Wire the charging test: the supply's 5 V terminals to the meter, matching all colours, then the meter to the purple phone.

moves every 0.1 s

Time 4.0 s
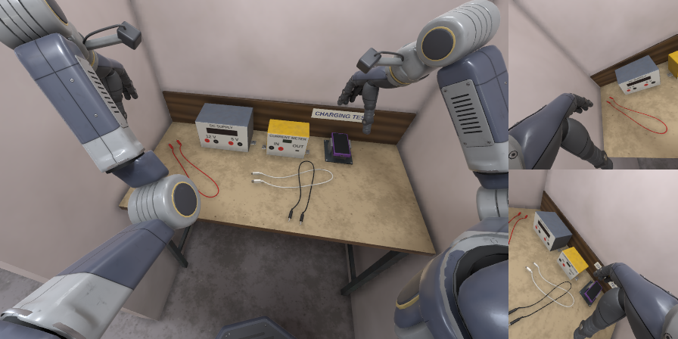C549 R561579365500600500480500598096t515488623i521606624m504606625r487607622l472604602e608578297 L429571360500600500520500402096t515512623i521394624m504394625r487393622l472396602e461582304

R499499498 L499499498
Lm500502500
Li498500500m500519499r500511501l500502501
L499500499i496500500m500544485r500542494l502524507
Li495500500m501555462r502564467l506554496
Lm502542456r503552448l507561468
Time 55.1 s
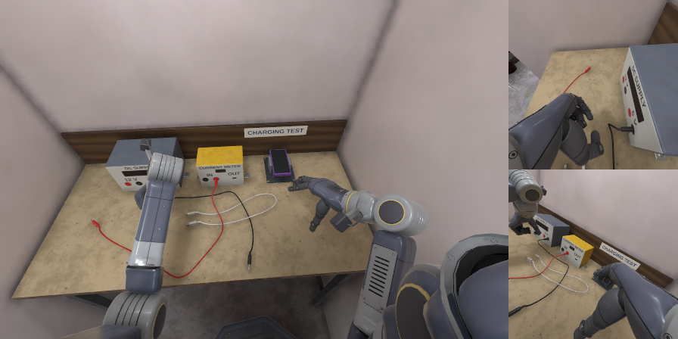C549 R533627330463593509464477590096t515488623i521606624m504606625r487607622l472604602e546632244 L423647351503588548585473544011t517472606i517434608m506457574r490459566l478461559e444626267

L449502481498485508500
L449504481498485508500
L450505482498485508500
L451507482497484509500
L451508483496483509500
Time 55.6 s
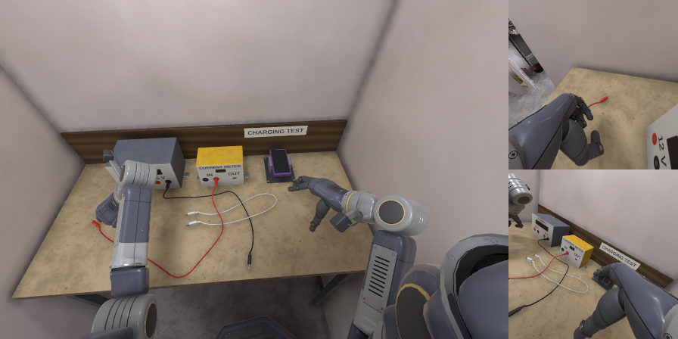C549 R533627330463593509464477590096t515488623i521606624m504606625r487607622l472604602e546632244 L394650341476588541572488569011t517472606i517434608m506457574r490459566l478460559e440627266

L453510484495482509500
L457513485495483508500
L468515489497488506500
L480515492499494503500
L491509495499498501500
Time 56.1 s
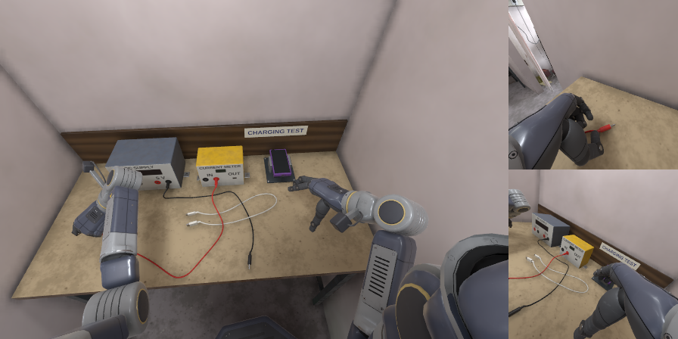C549 R533627329463593509464477590096t515488623i521606624m504606625r487607622l472604602e546632244 L376657335459587528556499583011t517472606i517434608m506457574r490459566l478460559e435624270

L498503498
hold
hold
hold
hold
L497505501501500501500
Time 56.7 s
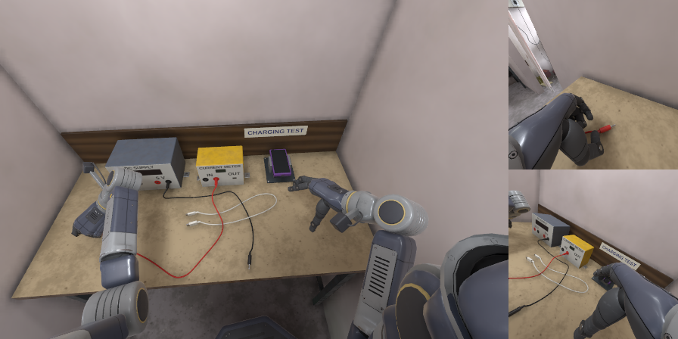C549 R533627329463593509464477590096t515488623i521606624m504606625r487607622l472604602e546632244 L375658335459587528555500583011t517472606i517434608m506457574r490459566l478460559e435624270

L494512503
L492516504
L491517505t500496500i500505500
L492515504t500495500
L495511503i501505500
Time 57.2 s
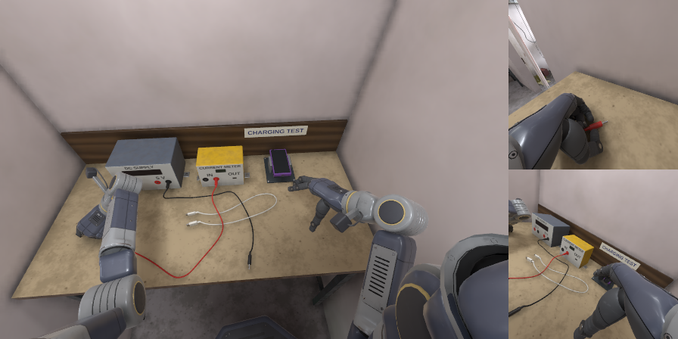C549 R533627329463593509464477590096t515488623i521606624m504606625r487607622l472604602e546632244 L371666337458586528555500583007t517469606i518438608m506457574r490459566l478460559e434622272

L498505501i501506500
hold
Lt500499500i500505500
Lt500498500i500505499
L500500499t501498499i501504498
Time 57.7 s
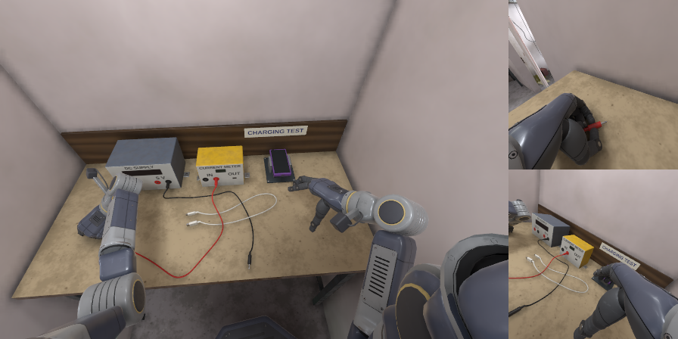C549 R533627329463593509464477590096t515488623i521606624m504606625r487607622l472604602e546632244 L370668338458586528555500583001t517466607i519444608m506457574r490459566l478460559e433622273

Lt501490494i502510493m500500497r500500497l501500498
L500499499t502483489i503516488
L501492499t502484492i503515491m500500497r500500497l501500497
L504484499501501500500t501490495i502511494m500500497r500500497
L513477500503507499500t501492496i501509495m500500497l501500498
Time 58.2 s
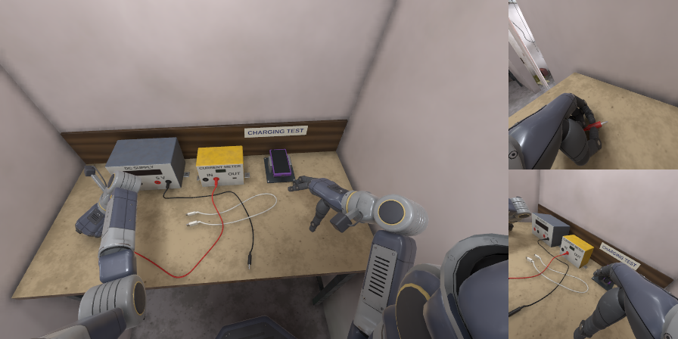C549 R533627329463593509464477590096t515488623i521606624m504606625r487607622l472604602e546632244 L372663338459586530557498582000t517465606i520445608m506456570r490459562l479460556e434622272

L522474501505514497500m500500497r500500497l500500498
L531476502508520494500m500500497r500500497l500500498
L538480503509524492500t501489494i502511493m500500497l500500498
L543485504509526491500t502487493i503513492m500500497r500499497l500499498
L545490506508526490500t502485492i503514491m500500497l500499498
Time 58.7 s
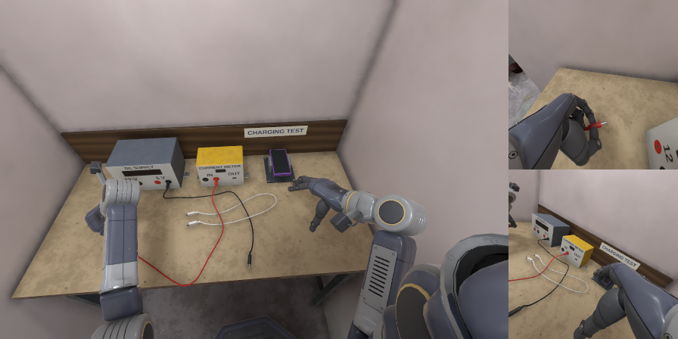C549 R533627330463593509464477590096t515488623i521606624m504606625r487607622l472604602e546632244 L392653341489584554584479551000t517465606i520446608m507456565r491459558l479460553e439630257

L545495507507526489500t502483490i502516489l500499498
L542499507506526488500t503481488i504518487m500499498r499499498
L536502507505525488500i504518486l500499499
L529504507504523489500m500499499r499499499
L521507508502518491500r500499499
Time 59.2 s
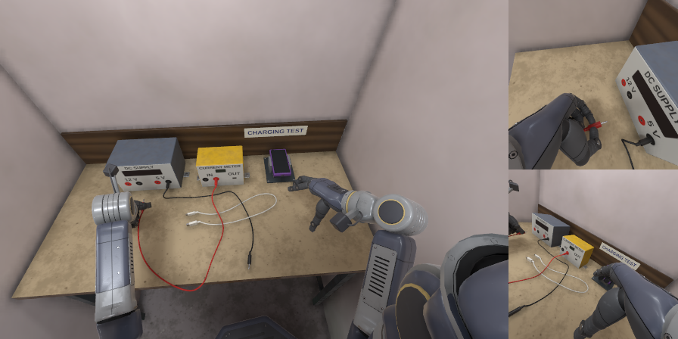C549 R532627330463593509464477590096t515488623i521606624m504606625r487607622l472604602e546632244 L414653345532576556590457507000t517465606i519446608m507455563r490458556l478458551e442632248

L514509508501512494500t502482489i503517488
L506506505t502487492i503513491m500499499r500499499l500499499
L501501501500501499500t501491495i502510494r500499499
L500499499t501492495i502509494
hold
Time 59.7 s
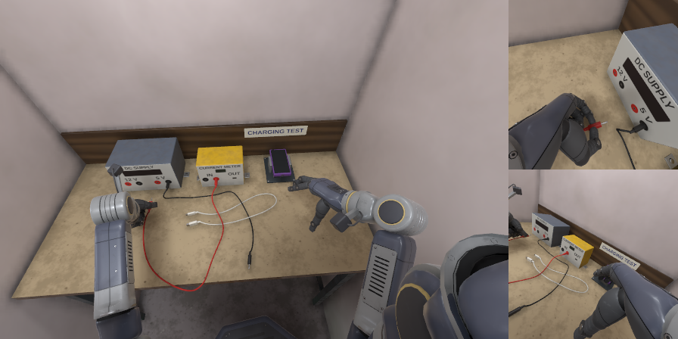C549 R533627330463593509464477590096t515488623i521606624m504606625r487607622l472604602e546632244 L417655347539575554588453500000t517465606i521445608m507454562r490457555l478457550e442632248

L500500500l500501500
L500500505499500500500
L499501512498500500500
L499502518496499500500e490494523
L498503521493499500500
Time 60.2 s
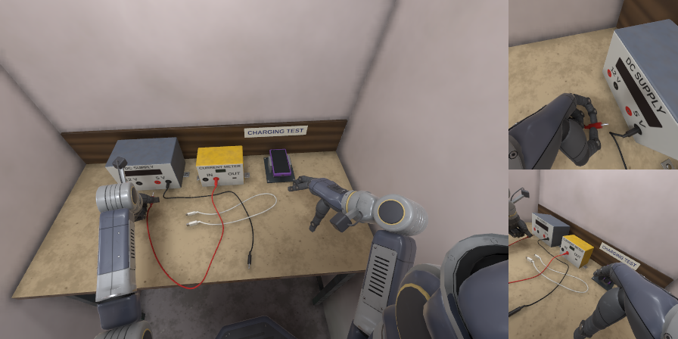C549 R533627330463593509464477590096t515488623i521606624m504606625r487607622l472604602e546632244 L417656353539577550588453503000t516465606i524446607m507454562r490457555l477458550e440631254

L497504523492499500500
L499504524493499500500
L499501521495499500500
L499499517t503491495i497508496m500501501r500500501
L499499513
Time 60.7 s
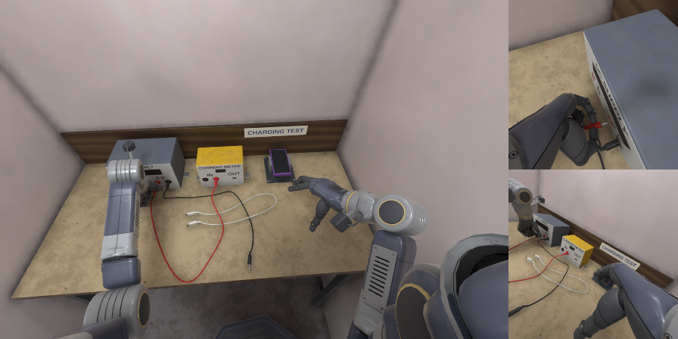C549 R533627329463593509464477590096t515488623i521606624m504606625r487607622l472604602e546632244 L416658365539581543588454508000t517465606i521446608m507455562r490457555l477458550e436624269

L499499509
hold
L500498502t503489494i502511493
Lt503487493i502512492
Lt504485492i503514491
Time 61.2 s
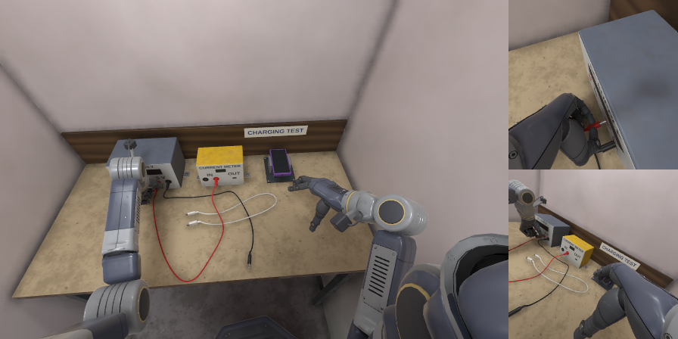C549 R533627330463593509464477590096t515488623i521606624m504606625r487607622l472604602e546632244 L416658366539582543588454508000t516465606i519446608m507455563r490457556l478458550e435623271

L500498500t504482489i504517488
L500497494502500500500t505481488i504518487
L501497486503501500500
L502498477504501500500t503483489i504516488
L502496472506501500500t502487493i503513492m500499499r500500499
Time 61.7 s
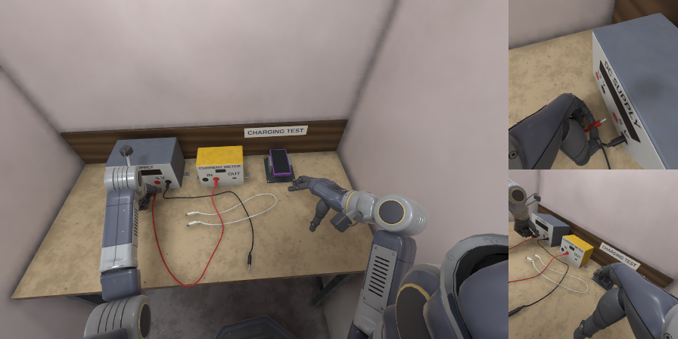C549 R533627329463593508464477590096t515488623i521606624m504606625r487607622l472604602e546632244 L416657361539580546588453506000t518465605i519446608m507455563r490457556l478458550e437627264

L502496471506501500500t501492496i502509495l501499500
L502496472505501500500i502508495
L502497476505501500500l501500500
L502498481504501500500
L501499489
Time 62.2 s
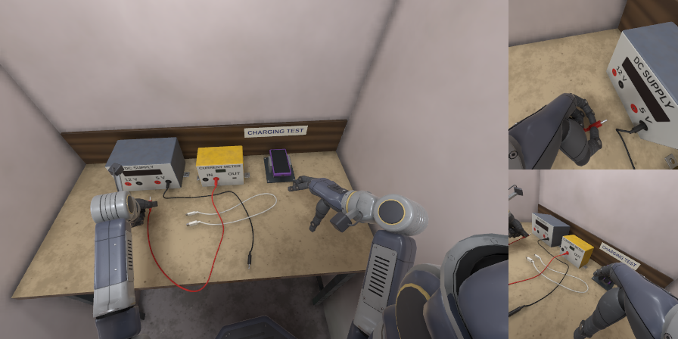C549 R533627330463593509464477590096t515488623i521606624m504606625r487607622l472604602e546632244 L417656348540575553588453500000t518465606i521446608m507454562r490457555l478458550e441632249

hold
hold
hold
hold
hold
L500500505497501500500
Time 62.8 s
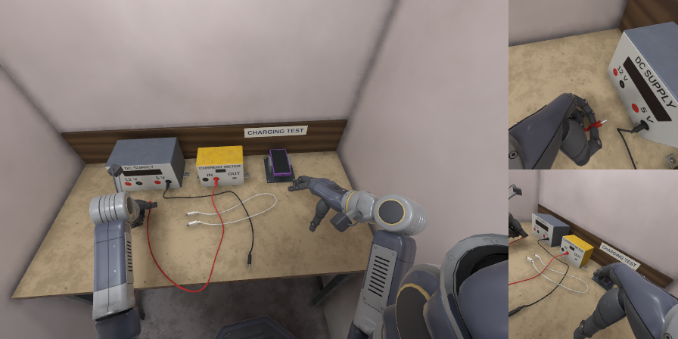C549 R533627330463593509464477590096t515488623i521606624m504606625r487607622l472604602e546632244 L417656347540575553588453499000t518465606i521446608m507454562r490457555l478458550e441632248

L499501510492501499500
L499501512488502499500
L499502511485503499500
L499502511483503499500
L499501511482503499500
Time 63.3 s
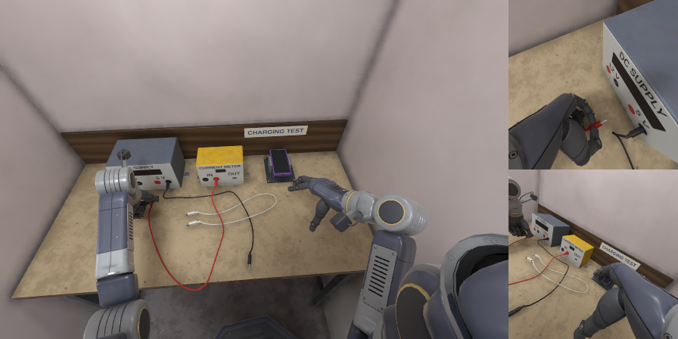C549 R533627330463593509464477590096t515488623i521606624m504606625r487607622l472604602e546632244 L416657352543583536588452506000t518465606i521446608m507454562r490457555l478458550e436627265

L499500512484503499500
L499500513488502499500
L499500512494501499500
L500499508
L500499504500500500500
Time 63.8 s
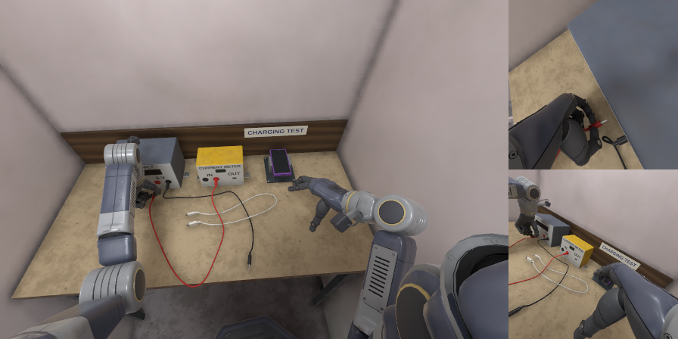C549 R533627329463593509464477590096t515488623i521606624m504606625r487607622l472604602e546632244 L416658358546588515587453513000t518465606i521446608m507454562r490457555l478458550e433618279

hold
hold
hold
hold
L500500504500501501500
L500500508499501501500
